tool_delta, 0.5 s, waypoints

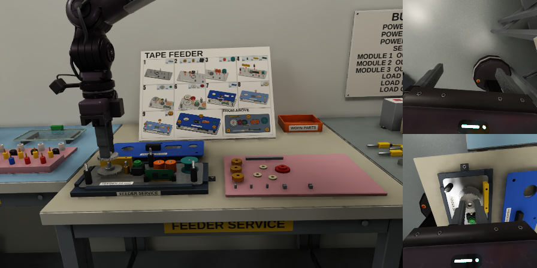R -218 233 620, 0 100 0, 2 0 100, 19. L -429 150 269, 0 100 0, 65 0 76, 110. Base. Camera 307, -1 31 95, 100 4 0

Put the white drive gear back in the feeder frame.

R500500510500500500481 L500500500500500500500 B500500500
